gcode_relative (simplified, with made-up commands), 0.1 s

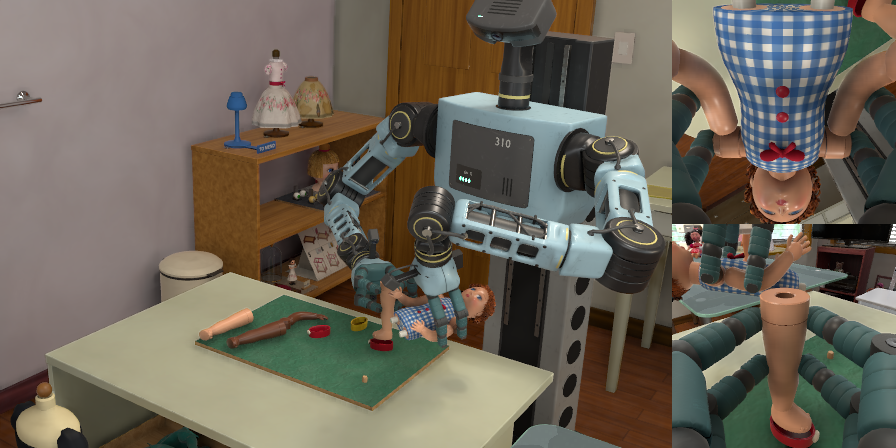R 402 7 107, 51 86 0, 86 -51 1, 22, tips 18 -18 130, 19 19 131, -19 16 130, -19 -17 130. L 415 135 125, -34 -17 -92, -33 -90 29, 95, tips 18 55 131, 19 -57 131, -19 -54 131, -19 53 131. Base. Camera 1448 972 733, -65 -69 -32, -73 68 2

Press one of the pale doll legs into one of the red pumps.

T1 G91 G1 X0.1 Y-0.5 Z-1.9 A0.0 B0.0 C0.0 S6.6
T2 G91 G1 X0.0 Y0.0 Z0.0 A0.0 B0.0 C0.0 S80.3
